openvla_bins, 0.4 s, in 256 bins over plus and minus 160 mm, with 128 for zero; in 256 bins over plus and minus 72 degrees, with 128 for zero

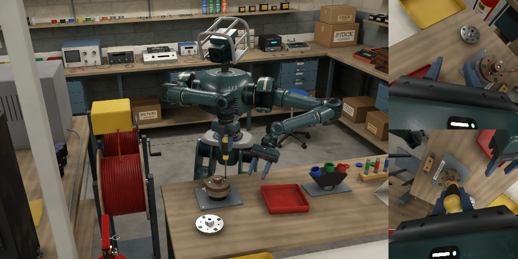R 133 75 1543, 4 91 41, 84 20 -50, 29. L 258 184 1509, -40 89 -21, -79 -23 56, 50. Base. Camera 962, -3 -91 -42

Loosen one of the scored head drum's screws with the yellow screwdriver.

126 128 128 125 47 91 0 128 128 128 128 128 128 116 128 128 128
